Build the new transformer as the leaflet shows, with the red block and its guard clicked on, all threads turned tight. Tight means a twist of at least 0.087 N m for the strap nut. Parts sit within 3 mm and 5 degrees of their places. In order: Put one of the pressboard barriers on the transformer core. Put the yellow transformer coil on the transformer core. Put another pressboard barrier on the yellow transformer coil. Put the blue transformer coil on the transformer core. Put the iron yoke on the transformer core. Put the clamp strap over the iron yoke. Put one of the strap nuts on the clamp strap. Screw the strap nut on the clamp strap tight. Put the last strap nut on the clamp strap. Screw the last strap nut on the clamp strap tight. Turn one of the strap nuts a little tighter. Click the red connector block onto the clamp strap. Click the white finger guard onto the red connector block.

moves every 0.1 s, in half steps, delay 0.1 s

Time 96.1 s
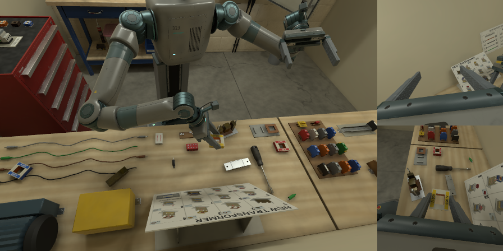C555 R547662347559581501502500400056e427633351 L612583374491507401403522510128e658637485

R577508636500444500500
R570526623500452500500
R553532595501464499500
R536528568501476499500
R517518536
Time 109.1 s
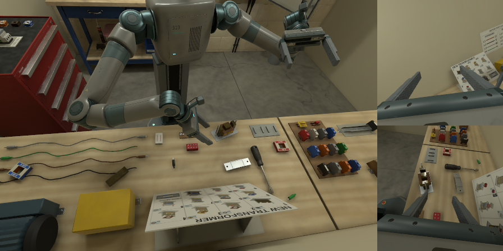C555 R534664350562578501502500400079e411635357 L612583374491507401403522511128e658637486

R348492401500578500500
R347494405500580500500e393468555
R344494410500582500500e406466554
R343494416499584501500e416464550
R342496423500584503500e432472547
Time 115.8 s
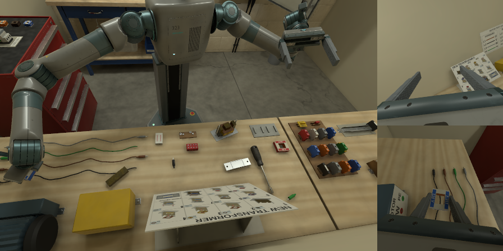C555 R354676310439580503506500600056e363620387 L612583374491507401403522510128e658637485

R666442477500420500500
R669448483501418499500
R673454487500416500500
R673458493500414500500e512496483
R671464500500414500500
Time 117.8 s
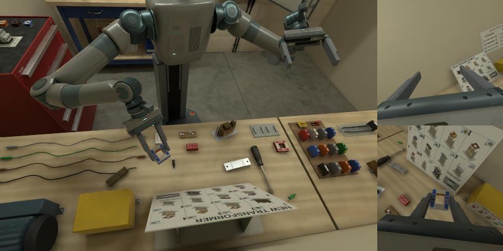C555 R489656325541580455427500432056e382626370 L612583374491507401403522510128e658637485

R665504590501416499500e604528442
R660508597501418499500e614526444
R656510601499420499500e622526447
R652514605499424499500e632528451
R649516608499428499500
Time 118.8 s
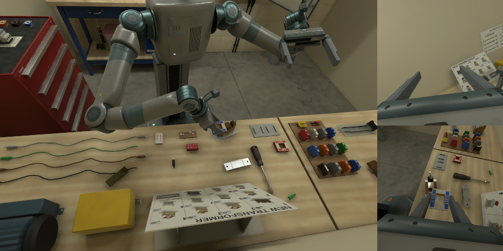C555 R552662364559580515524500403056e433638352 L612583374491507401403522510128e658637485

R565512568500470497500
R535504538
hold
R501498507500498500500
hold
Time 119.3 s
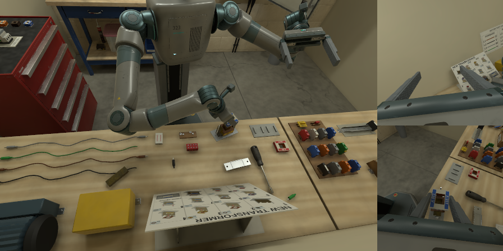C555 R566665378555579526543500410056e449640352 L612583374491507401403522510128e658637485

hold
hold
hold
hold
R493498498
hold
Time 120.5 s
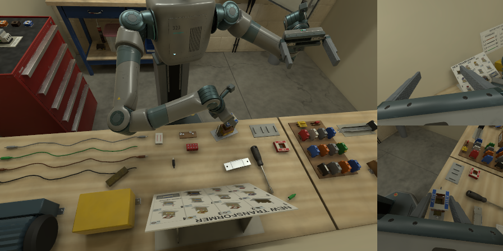C555 R565666377555580526544500410056e449640352 L612583374491507401403522511128e658637485

R496548501
R496540501
R497538500
R497530500
R497520500
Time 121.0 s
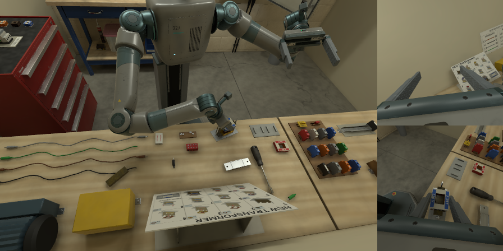C555 R565676377555579526544500410056e447646354 L612583374491507401403522511128e658637485

hold
hold
hold
hold
R499498501500500500515
hold
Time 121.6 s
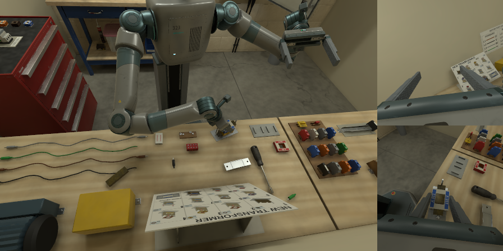C555 R565679377555580526544500410056e446648355 L612583374491507401403522511128e658637485

hold
hold
R496492501
R492480500
R483458494500502500500
R472434485500506500500
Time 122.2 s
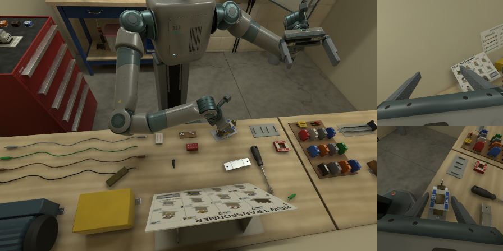C555 R565678377554580526544500410071e447647355 L612583374491507401403522511128e658637485

R458420463499514499500
R442420437500528500500
R424430412500546500500
R411442395500562500500
R401454387500574500500
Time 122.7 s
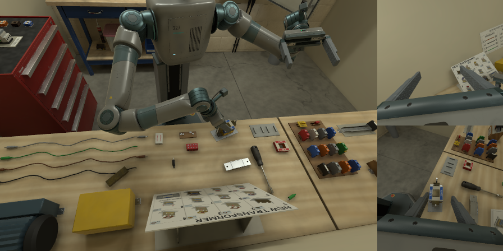C555 R557665368558580519531500405071e438639352 L612583374491507401403522511128e658637485

R395464390500580500500
R392474395500584500500
R390480405501584501500
R390486411501584501500
R387490416501584501500
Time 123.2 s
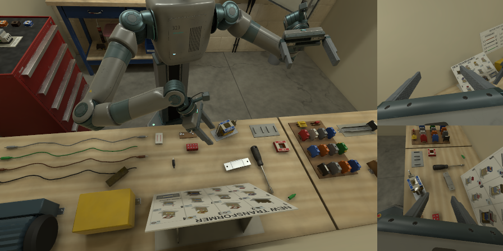C555 R536658346559580486477500403071e418635354 L612583374491507401403522511128e658637486

R386494423499584501500
R382498429499584501500e458490514
R381502433500584503500
R379506437501586501500
R376510443501586501500
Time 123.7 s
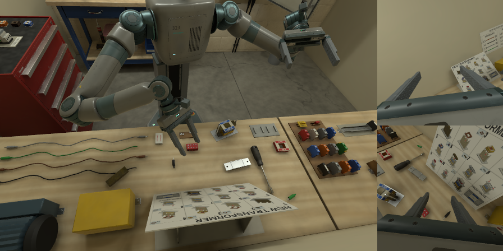C555 R513657330541580457427500432071e406633357 L612583374491507401403522511128e658637485

R373514448501586501500
R369518452501584501500e476490509
R367524457501584501500e469464504
R363530463501584501500e457446504
R358536468501584501500e457436504
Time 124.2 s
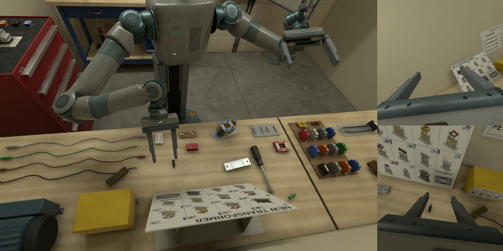C555 R488660319509581443401501485071e401632360 L612583374491507401403522511128e658637485

R354544474501584501478e454446510
R348554480500584500500e454454515
R348562488500580500500e455476522
R350570497500574500500
R371564502500560500500
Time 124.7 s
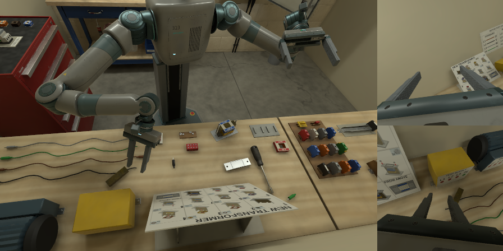C555 R458670313476582447409500542049e391621362 L612583374491507401403522511128e658637485

R401554505500544500500
R436536505500528500500
R466518504
hold
hold
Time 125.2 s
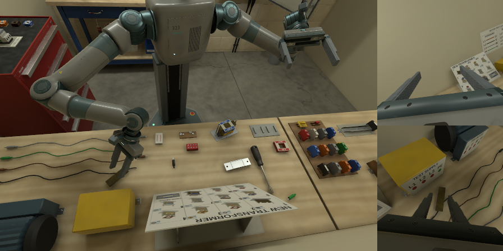C555 R439680313462582457426501568049e384623368 L612583374491507401403522511128e658637485

hold
hold
hold
R501498501
R503498503
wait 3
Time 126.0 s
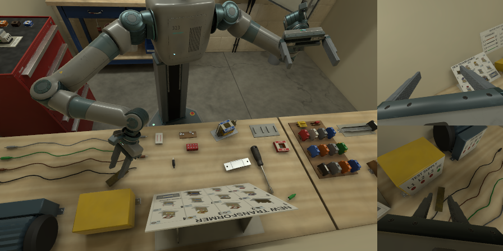C555 R439680314461582458427501568049e384623368 L612583374491507401403522511128e658637485

R497506500
R494518500501502501500
R490534495
R487544495
R488546492
R489540494
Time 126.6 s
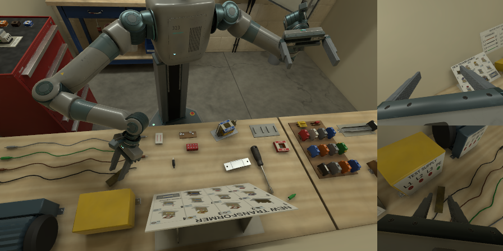C555 R438686313460582459427499569049e384625368 L612583374491507401403522511128e658637485

R493528495
R496518498
hold
hold
hold
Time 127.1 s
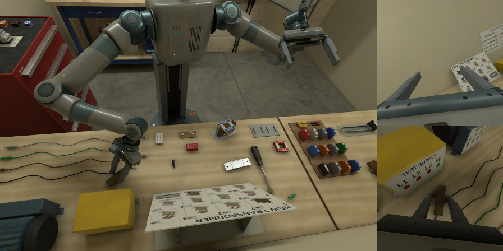C555 R436691312460582458427500569049e384627369 L612583374491507401403522511128e658637485

R499498501500500500465
hold
hold
hold
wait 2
R504486502
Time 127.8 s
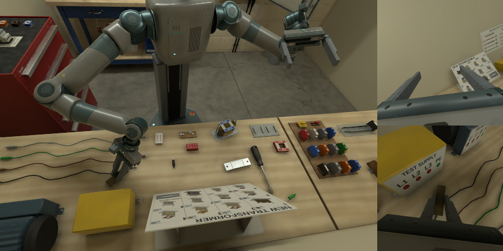C555 R436691312460582459427499569027e384627369 L612583374491507401403522511128e658637485

R511474500500496500500
R538448500500486500500
R568428500500472500500
R605414501500454500500e532472467
R631410507500440500500
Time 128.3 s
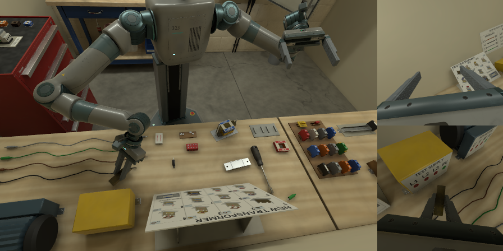C555 R443684311464582455421499562027e385626367 L612583374491507401403522511128e658637485

R648416513499428499500
R655424520499420499500
R652434529499416499500
R649444534500414500500e534476474
R644452541500414500500
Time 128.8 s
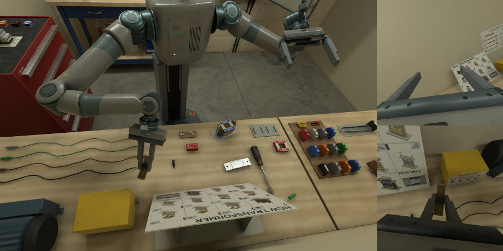C555 R473668314491582444401500514027e394621361 L612583374491507401403522511128e658637485

R640458545499414499500
R635464552499414499500
R632468555499414499500
R629472560499414499500e526490484
R626478566501414499500e530488483
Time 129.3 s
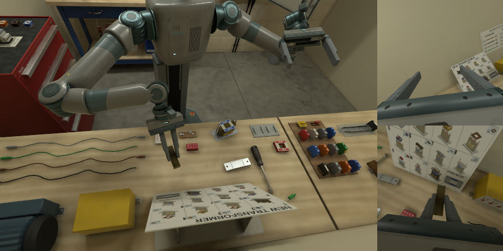C555 R501661324525582448410499456027e400617357 L612583374491507401403522511128e658637485

R625482570501414499500e536486480
R620486574501414499500
R620490580500414497500
R617492585500414497500
R615498592500414497500
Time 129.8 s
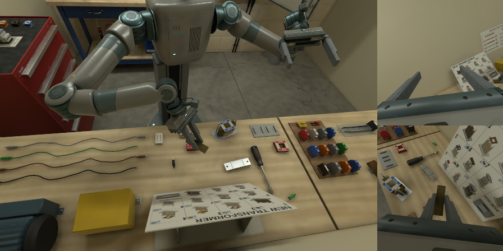C555 R526659338549582472451500413027e407615353 L612583374491507401403522510128e658637485

R612502598500414497500e583506475
R612510606500414497500e597512476
R609516612500416497500e610514477
R604524619500420500500e618522481
R594528620500426500500e618524486
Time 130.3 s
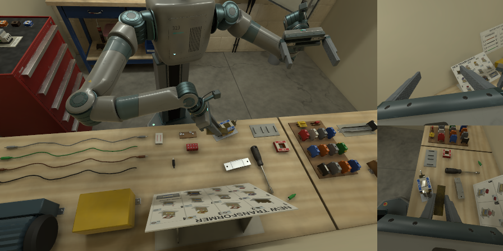C555 R549661358557582506510500400027e425617348 L612583374491507401403522510128e658637485

R574528603500442500500e599524493
R551522578500458497500e575522499
R527510544e541512500
R509502522
hold
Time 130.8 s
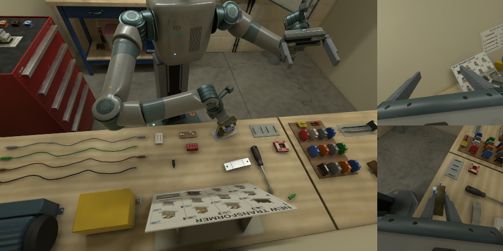C555 R562666375552582524542500409027e443621346 L612583374491507401403522510128e658637485

hold
R499498501500500500500
hold
R503498503
R511498509500498500500
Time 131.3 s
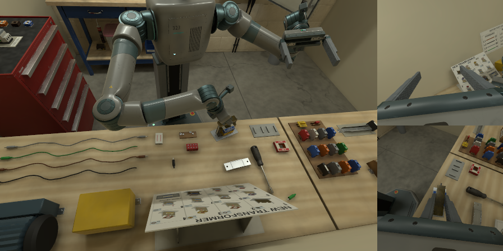C555 R562666376552582525543500410027e444621346 L612583374491507401403522511128e658637485

R517498512
R515500511
R510504507
R503510503
R499522501
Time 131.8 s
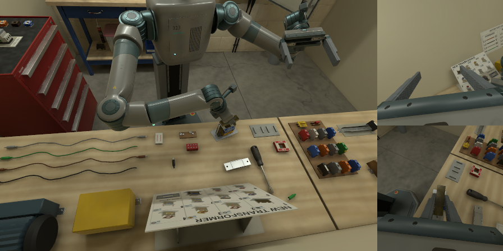C555 R565667377551582525544500410027e447621346 L612583374491507401403522510128e658637485

R497536503
R497540503
R496532501
R497516500
hold
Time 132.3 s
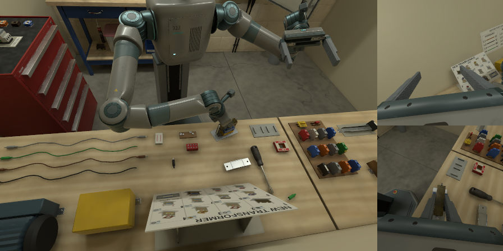C555 R566674377552582525544500410027e447626347 L612583374491507401403522511128e658637485

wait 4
R496498501
hold
hold
R496500501500500500515
hold
hold
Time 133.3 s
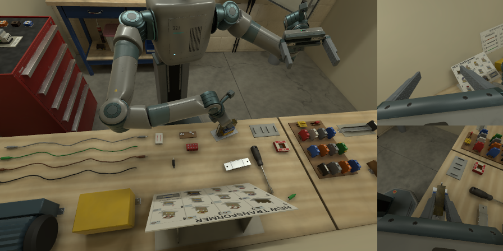C555 R565674377552582525544500410041e447626347 L612583374491507401403522511128e658637485

hold
R496492501
R492478500
R488456487
R486434467500502500500
R494432432501506499500
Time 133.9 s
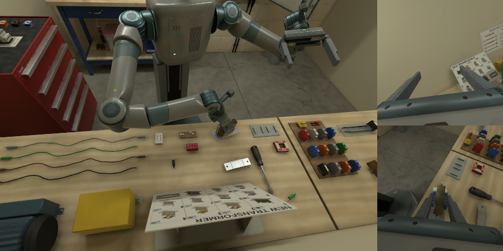C555 R565672377552582525544500410042e446625347 L612583374491507401403522511128e658637485

R507448393500512497500
R517482362502516496515
R525516344502520496500
R526550343502520496500
R524574352502518496500
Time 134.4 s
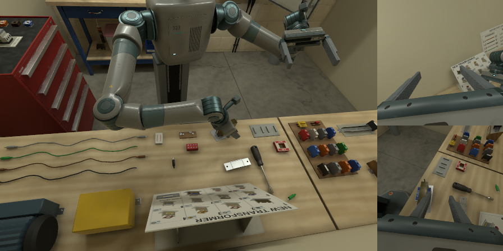C555 R566664356555581522537500407057e445621346 L612583374491507401403522510128e658637485

R520582378499516496500
R513574409
R508552444497508497500
hold
R499512490
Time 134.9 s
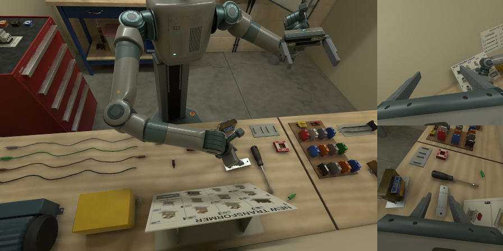C555 R571679332558579518528501404057e451628347 L612583374491507401403522510128e658637485

R499502499
hold
hold
R503506500
R506516500
R513534499499502501500
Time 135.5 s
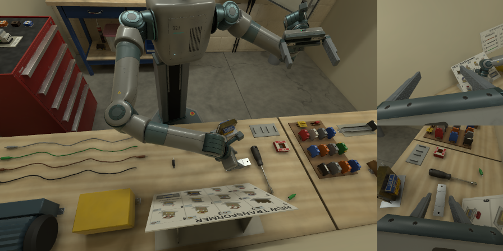C555 R571680330559579516527500404057e451629348 L612583374491507401403522511128e658637486

R516544499
R517546501
R513540502
R508528503
R504516504
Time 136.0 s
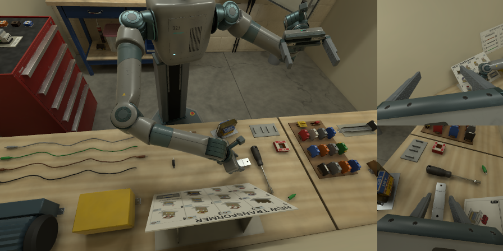C555 R574688330558580515526500403057e455633349 L612583374491507401403522510128e658637485

hold
R499500501
hold
R499498501500500500465
hold
